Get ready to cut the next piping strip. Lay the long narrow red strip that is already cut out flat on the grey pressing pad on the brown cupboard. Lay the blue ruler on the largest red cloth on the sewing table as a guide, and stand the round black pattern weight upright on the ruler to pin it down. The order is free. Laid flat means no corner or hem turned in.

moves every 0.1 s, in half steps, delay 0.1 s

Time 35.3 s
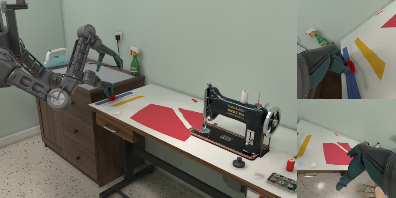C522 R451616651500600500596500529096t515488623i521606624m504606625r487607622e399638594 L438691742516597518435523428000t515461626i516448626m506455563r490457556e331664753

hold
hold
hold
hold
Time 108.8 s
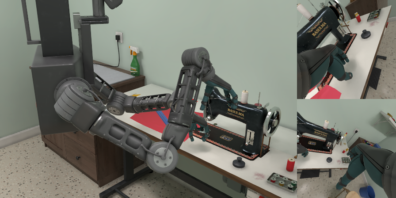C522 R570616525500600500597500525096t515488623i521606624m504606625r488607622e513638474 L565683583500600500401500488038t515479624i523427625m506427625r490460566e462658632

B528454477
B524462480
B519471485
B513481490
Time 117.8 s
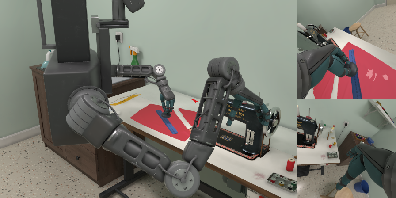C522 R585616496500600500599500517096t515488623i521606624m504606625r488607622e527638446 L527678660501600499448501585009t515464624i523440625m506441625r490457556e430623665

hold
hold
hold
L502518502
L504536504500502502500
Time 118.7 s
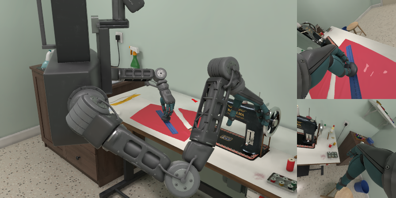C522 R586616496500600500599500517096t515488623i521606624m504606625r488607622e527638446 L527686662499600500450499587009t515464624i523440625m506441625r490457556e433628664

L500512500t500496499i500502500m500503499
L500506500t500501500i500499500m500499500
Lt500503500i500496500m500496500
L498504498498500500500t500504500i500495500m500494500
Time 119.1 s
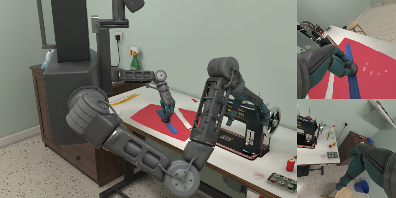C522 R586616496500600500599500517096t515488623i521606624m504606625r488607622e527638446 L527688663500600500450499587011t515466624i524440625m506441625r490457556e433630663

Lt500511500i500488500m500488500r500502504
L500500500i500492500m500491500r500503506
Li500495500r500503507
Lr500501506
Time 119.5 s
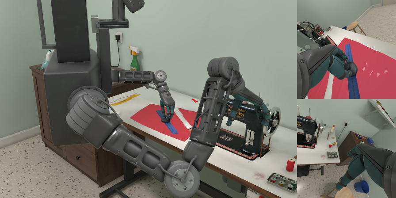C522 R586616496500600500599500517096t515488623i521606624m504606625r488607622e527638446 L527689663500600500450500587031t515475624i524429625m506430625r490459559e433630663

Li500500501m500500501
Lr500499503
hold
hold
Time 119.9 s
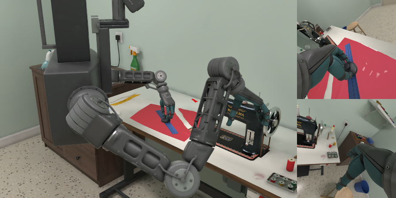C522 R585616496500600500599500517096t515488623i521606624m504606625r488607622e527638446 L527689663500600500450500587034t515478624i524429626m506429626r490460565e433630663

L500474500
L498446498t500506501i500494500m500494500
L487420489t500518501i500482500m500482500
L475414477t500517500
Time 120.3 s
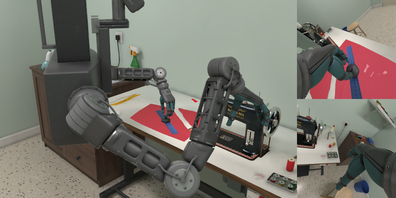C522 R586616496500600500599500517096t515488623i521606624m504606625r488607622e527638446 L527682662500600500450500587041t515481625i524425626m506426626r490460566e432628664

L465414462e454468505
L458422453e452508489
L452424447
L448420448
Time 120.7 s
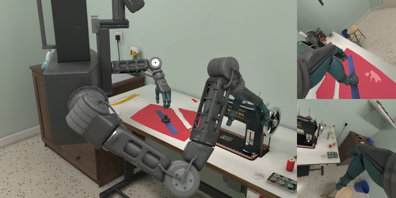C522 R585616496500600500599500517096t515488623i521606624m504606625r488607622e527638446 L519666654500600500450500587070t515495624i524411626m506411626r490460566e424622665

L452426453
L461440462
L477462477
L489484489
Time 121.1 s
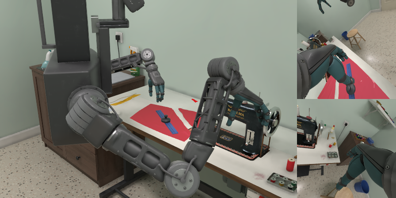C522 R585616496500600500599500517096t515488623i521606624m504606625r488607622e527638446 L510652646500600500450500587070t515496624i524411626m506411626r490460566e417628661

hold
L500500500
hold
hold
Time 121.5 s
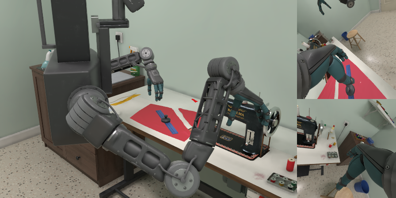C522 R585616496500600500599500517096t515488623i521606624m504606625r488607622e527638446 L510651645500600500450500587070t515496624i524411626m506411626r490460566e416629661

hold
hold
hold
hold
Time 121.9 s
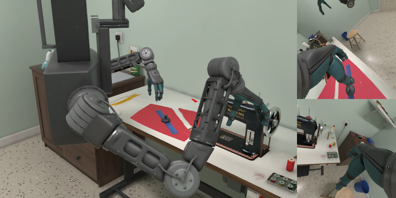C522 R585616496500600500599500517096t515488623i521606624m504606625r488607622e527638446 L510651645499600500450500587070t515496624i524411626m506411626r490460566e416628661

done
